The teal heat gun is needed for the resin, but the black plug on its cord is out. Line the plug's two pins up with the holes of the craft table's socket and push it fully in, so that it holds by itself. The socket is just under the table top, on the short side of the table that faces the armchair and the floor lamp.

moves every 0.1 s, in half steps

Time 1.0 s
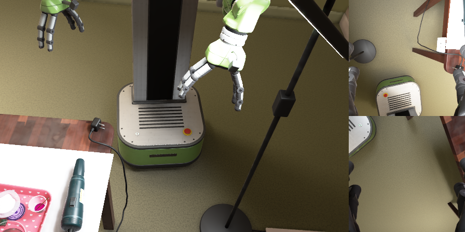C551 R428696486505598482451487414126t518426647i518574647m482574647r482426647e481656546 L540671405478592468403478504126t518574647i518426647m482426647r482574647e560650493

R501498502 L501498502t500499500i500501500m500501500r500499500
L494498505499504498500t500494500i500506500m500506500r500494500
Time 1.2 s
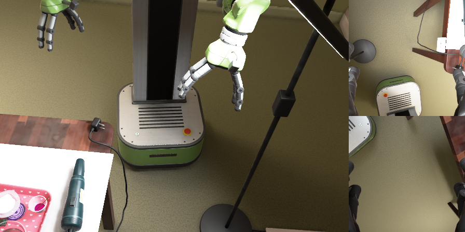C551 R428696486505598482451487414126t518426647i518574647m482574647r482426647e480656546 L540671405478592468402478504126t518573647i518427647m482427647r482573647e560650492

L480496509499512494500t500488500i500512500m500512500r500488500
L462494518499522489500t500489500i500512500m500512500r500488500
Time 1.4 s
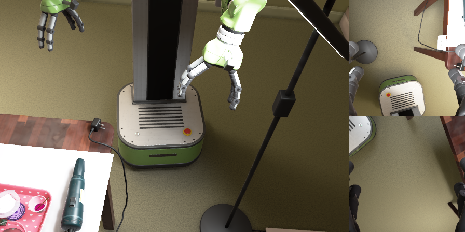C551 R428696486505598482451487414126t518426647i518574647m482574647r482426647e480656546 L539671405479593469402480508119t518568647i518432647m482432647r482568647e559650493

L447490523498530487500t500491500i500511500m500511500r500489500
L438490527498536486500t500494500i500511500m500511500r500489500
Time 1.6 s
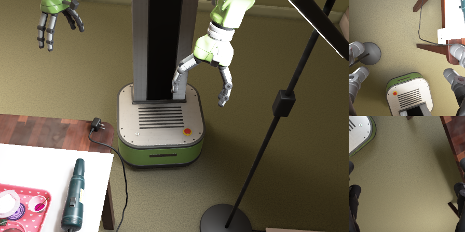C551 R428696486505598482451487414126t518426647i518574647m482574647r482426647e480656546 L533670407480593470403485518105t518561647i518440647m482440647r482560647e557649493

L435492527499536483500t500495500i500511500m500511500r500489500
L435492527499536483500t500495500i500511500m500511500r500489500
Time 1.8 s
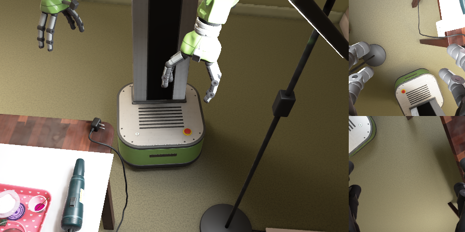C551 R428696486505598482451487414126t518426647i518574647m482574647r482426647e480656546 L525670411482595473406492534093t518557647i518448647m482448647r482552647e553649493

R501500502 L435492527499538483500t500493500i500511500m500511500r500489500
L438492527497538484500t500492500i500511500m500511500r500489500
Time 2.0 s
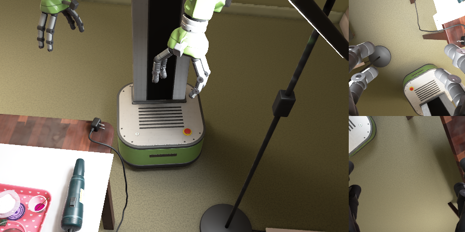C551 R428696486505598482451487414126t518426647i518574647m482574647r482426647e480656546 L518669413485595474411498546082t518553647i518454647m482454647r482546647e549648493

L438492527497536484500t500492500i500511500m500511500r500489500
L436492528499536483500t500491500i500505500m500505500r500495500
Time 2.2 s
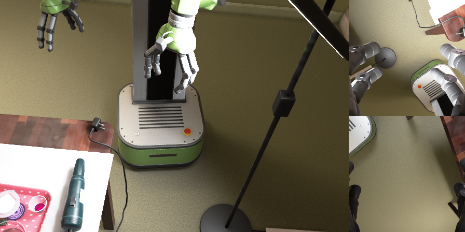C551 R428696486505598482451487414126t518426647i518574647m482574647r482426647e480656546 L512668416487596475418504557071t518548647i518460647m482460647r482540647e546647494

L436494528499536483500t500491500i500505500m500505500r500495500
L438494527499538483500t500491500
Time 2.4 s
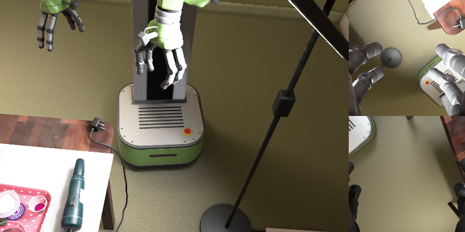C551 R428696486505598482451487414126t518426647i518574647m482574647r482426647e480656546 L506668418489596476424508565066t518543647i518461647m482461647r482539647e541646494

L438496527499538485500t500501500
L437496526499536485500t500492499i500516497m500516497r500484497
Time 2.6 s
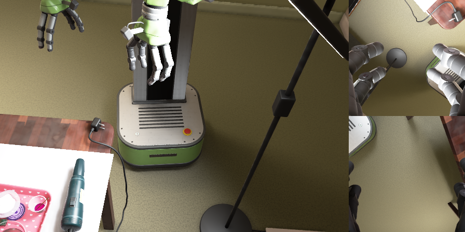C551 R428696486505598482451487414126t518426647i518574647m482574647r482426647e480656546 L500668421492597477435512575060t518539647i518463647m482463647r482537647e537645494

L438496527497536484500t500497500i500501500m500501500r500499500
L436494528497536484500t500491499i500508499m500508499r500492499
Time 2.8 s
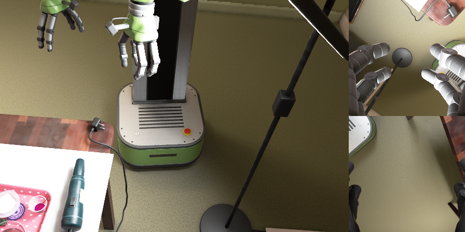C551 R428696486505598482451487414126t518426647i518574647m482574647r482426647e480656546 L492667424496597477449518584050t518536647i518470646m482470646r482530646e533643495

L436496528497536484500t500499500i500493501m500493501r500507501
L438498527499536483500t500501500
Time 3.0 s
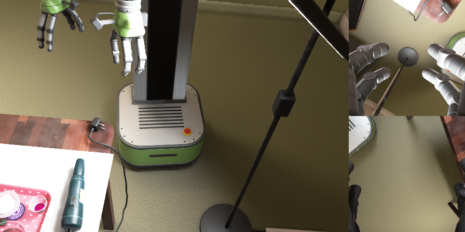C551 R428696486505598482451487414126t518426647i518574647m482574647r482426647e480656546 L486667426498597477458520588047t518533646i518470646m482470646r482530646e529642496

L438498527499538483500
L439498529498538486500
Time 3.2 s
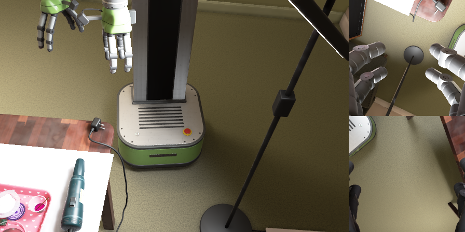C551 R428696486505598482451487414126t518426647i518574647m482574647r482426647e480656546 L478667429502597476475524594055t518536647i518465647m482465647r482535647e524640496

L439498529498536486500
L439500529499536483500
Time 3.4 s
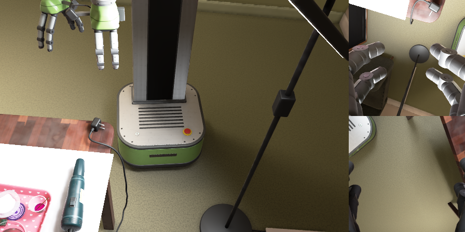C551 R428696486505598482451487414126t518426647i518574647m482574647r482426647e480656546 L472667432504597475489525596055t518536647i518465647m482465647r482535647e520638498

L438498527497536484500
L438500527497536484500
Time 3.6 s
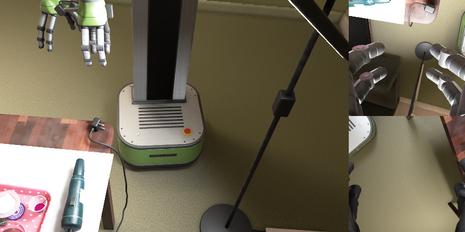C551 R428696486505598482451487414126t518426647i518574647m482574647r482426647e480656546 L467667434506596474500526597055t518536647i518465647m482465647r482535647e516636499

L438500527497536484500
L446500526498532487500
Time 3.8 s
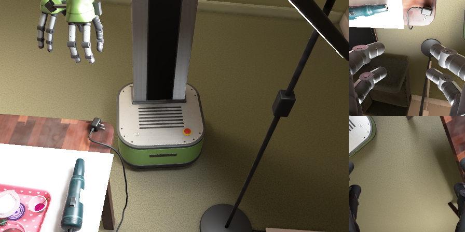C551 R428696486505598482451487414126t518426647i518574647m482574647r482426647e480656546 L460668436509596472514526595055t518536647i518465647m482464647r482535647e511633500

L458500520499526489500
L477500513499516494500
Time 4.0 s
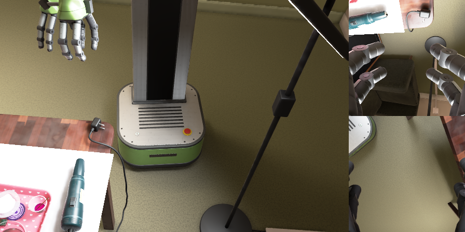C551 R428696486505598482451487414126t518426647i518574647m482574647r482426647e480656546 L454668438510595471526525593055t518536647i518465647m482464647r482535647e508630501

L492498506
hold
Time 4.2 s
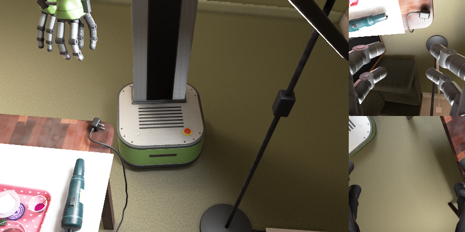C551 R428696486505598482451487414126t518426647i518574647m482574647r482426647e480656546 L454668439510595471527526593055t518536647i518465647m482464647r482535647e507630501

hold
hold
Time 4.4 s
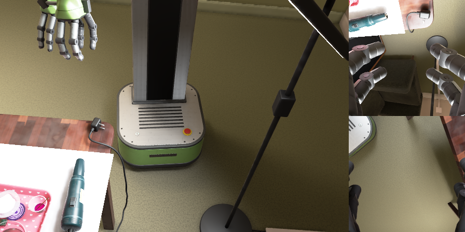C551 R428696486505598482451487414126t518426647i518574647m482574647r482426647e480656546 L454668439510595471527526593055t518536647i518465647m482464647r482535647e507630501

L502498504
hold
L503498505
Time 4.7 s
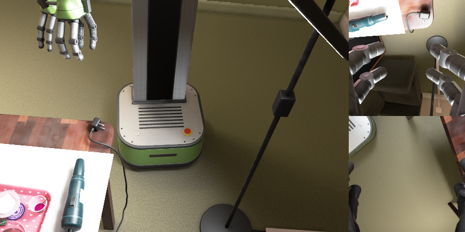C551 R428696486506598482451487414126t518426647i518574647m482574647r482426647e480656546 L454668439510595471527526593055t518536647i518465647m482464647r482535647e507630501

L503496505
hold
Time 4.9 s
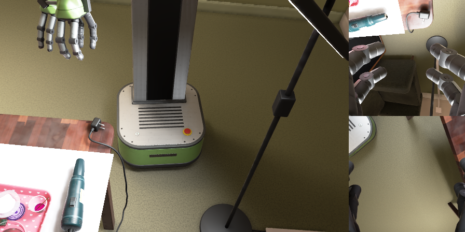C551 R428696486506598482451487414126t518426647i518574647m482574647r482426647e480656546 L454668439510595471527526593055t518536647i518465647m482464647r482535647e507630502

hold
hold
R501500502 L504502503
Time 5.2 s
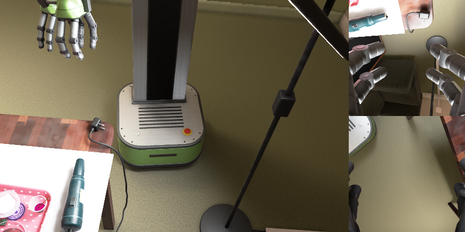C551 R428696486505598482451487414126t518426647i518574647m482574647r482426647e480656546 L454668439510595471527526593055t518536647i518465647m482464647r482535647e507630502

R501508502e499510498 L504508503e500514500
R502518504e500520500 L504518503e500524500
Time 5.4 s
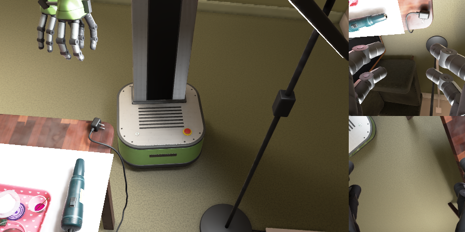C551 R428697486506598482451487414126t518426647i518574647m482574647r482426647e480657546 L454669439510595471527526593055t518536647i518465647m482464647r482535647e507631502

R504530503e502532499 L501528502e499534498
R501536502e499540498 L501536502e500538500
